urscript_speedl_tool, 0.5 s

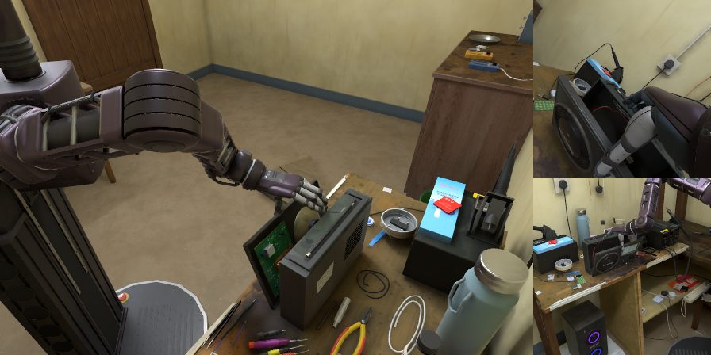R 58 490 539, 42 91 -9, 89 -42 -19, 81, tips 13 -20 99, 18 89 104, 3 91 104, -11 88 102, -23 87 86. Camera 1422, -2 60 80, 100 4 0

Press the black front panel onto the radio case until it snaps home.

speedl(in_tool([-0.023, 0.057, 0.012, -0.01, 0.00, 0.00]), a=5)
rq_move(0)
set_thumb([-0.002, -0.003, -0.002])
set_index([0.000, 0.000, 0.000])
set_middle([0.000, 0.000, 0.000])
set_ring([0.000, 0.003, -0.001])
set_little([0.000, 0.001, -0.002])
